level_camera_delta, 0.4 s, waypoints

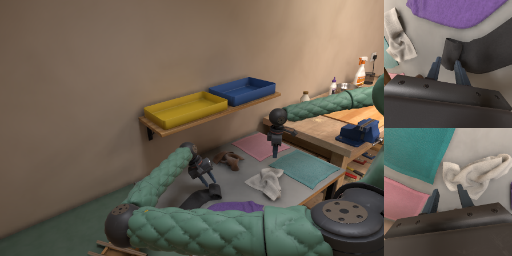R 393 723 1142, 0 100 0, -26 0 -97, 44. L 40 778 996, 47 88 1, -88 47 -2, 33. Camera 856, -3 43 90, 100 6 0

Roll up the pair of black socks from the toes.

R500500500500500500500 L537500501499500531508
